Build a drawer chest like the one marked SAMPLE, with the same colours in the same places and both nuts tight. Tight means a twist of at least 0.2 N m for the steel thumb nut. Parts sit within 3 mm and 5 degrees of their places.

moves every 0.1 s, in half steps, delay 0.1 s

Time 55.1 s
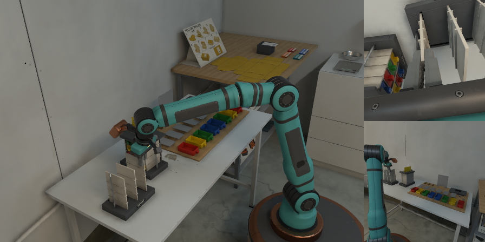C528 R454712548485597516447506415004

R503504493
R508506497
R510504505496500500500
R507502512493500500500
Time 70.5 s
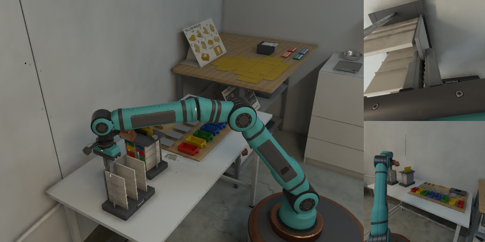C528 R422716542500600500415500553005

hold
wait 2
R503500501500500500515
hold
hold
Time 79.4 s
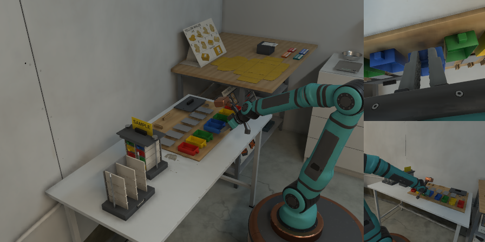C528 R551740668443573537445500416013

R447436391
R443458380
R441476376
R441488373
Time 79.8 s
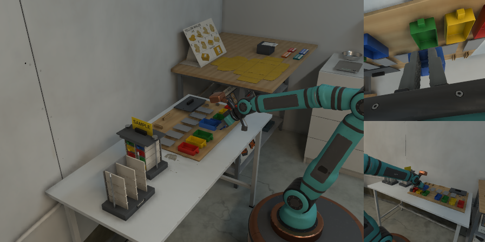C528 R543729650444573538446501416013

R440498375
R440504375
R440510375497498499500
R439514373
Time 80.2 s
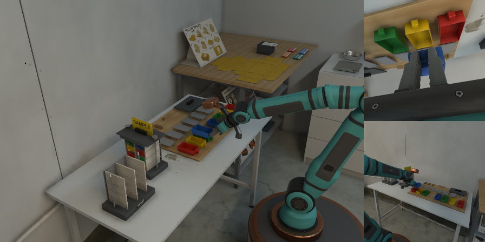C528 R532729629443573538445501416013

R436516372
R435516371
R437516369
R438516368
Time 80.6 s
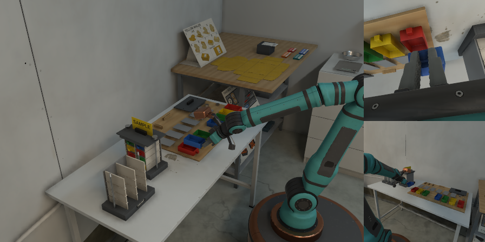C528 R521731608443573538446501416013

R438516368497498499500
R440516370
R441516369
R442516369
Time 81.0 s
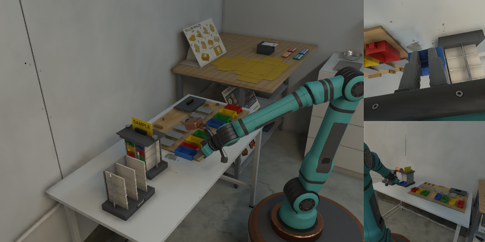C528 R511733586443574537446501416013

R442516369
R440516370
R440516370
R440516370
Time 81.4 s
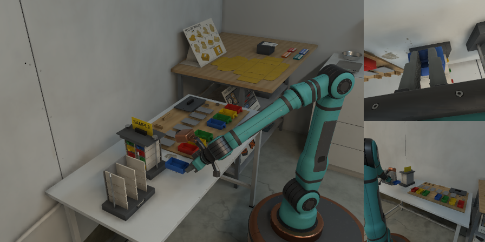C528 R500736563443574537446501416013

R440516372
R440516372497498499500
R438516373
R436516375
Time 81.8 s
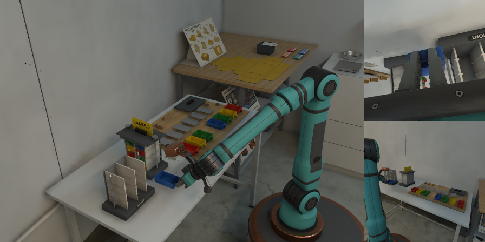C528 R490738541443574536446500416013

R433518376499500498500
R434518381
R437518400
R443516425
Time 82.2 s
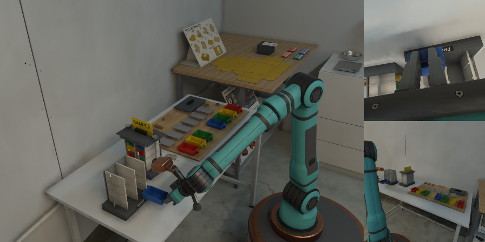C528 R478742520444575536446501416013

R451514460
R460512490
R475508506
R488502508
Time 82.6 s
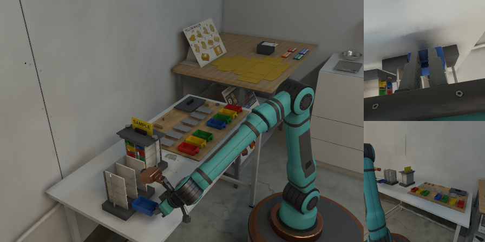C528 R470745513444575536446500416013

hold
hold
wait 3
R502496503
hold
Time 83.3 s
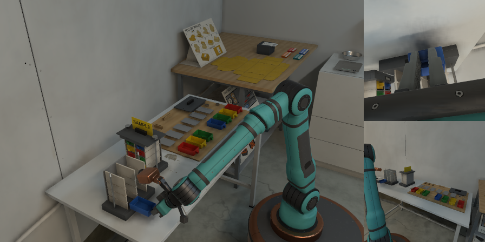C528 R469745513444575536447500415013

hold
hold
R501500502
R499502503
R491502508
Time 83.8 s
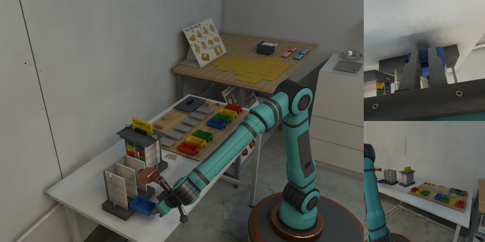C528 R468746514444575536447500415013

R482500513
R484498512
hold
hold
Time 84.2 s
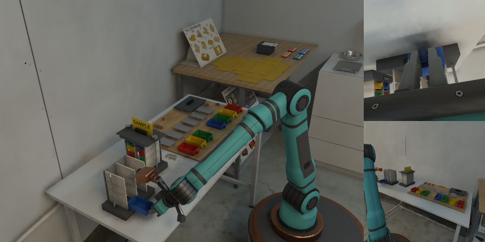C528 R466746515444574536447500415013

hold
R490498511500498500500
R474500519501498502500
R450500534
R433500544499500503500
